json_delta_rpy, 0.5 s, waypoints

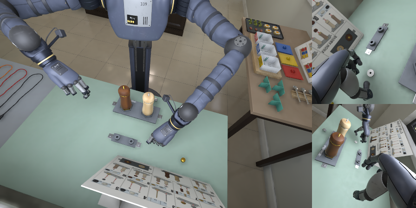R 464 -224 215, 0 0 -100, 49 87 0, 68, tips 15 5 125, 24 88 126, 7 88 125, -10 40 66, -21 39 60. L 583 109 37, -15 -6 -99, -63 77 6, 29, tips 16 -16 107, 16 -77 107, 6 -43 74, -10 -41 66, -21 -39 60. Base. Camera 847 41 711, -55 8 -83, 1 100 9

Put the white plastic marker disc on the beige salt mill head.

{"right": {"position": {"x": 5.7, "y": -73.8, "z": -20.0}, "rotation": {"roll": -0.2, "pitch": 0.0, "yaw": -10.0}, "thumb": {"thumb_x": -0.1, "thumb_y": 0.1, "thumb_z": 0.0}, "index": {"index_x": 0.0, "index_y": -0.4, "index_z": 0.0}, "middle": {"middle_x": 0.0, "middle_y": 0.2, "middle_z": 0.0}, "ring": {"ring_x": -0.1, "ring_y": 0.1, "ring_z": 0.1}, "little": {"little_x": 0.3, "little_y": -0.1, "little_z": -0.1}}, "left": {"position": {"x": 3.5, "y": -7.0, "z": -13.3}, "rotation": {"roll": -0.2, "pitch": 0.0, "yaw": 0.2}, "thumb": {"thumb_x": -0.1, "thumb_y": 0.2, "thumb_z": 0.0}, "index": {"index_x": 0.0, "index_y": -0.1, "index_z": 0.0}, "middle": {"middle_x": 0.0, "middle_y": 0.1, "middle_z": 0.0}, "ring": {"ring_x": 0.0, "ring_y": 0.6, "ring_z": -0.5}, "little": {"little_x": 0.2, "little_y": 0.0, "little_z": 0.0}}, "base": {"forward": 0.1, "left": 0.0, "turn_left": 0.0}}
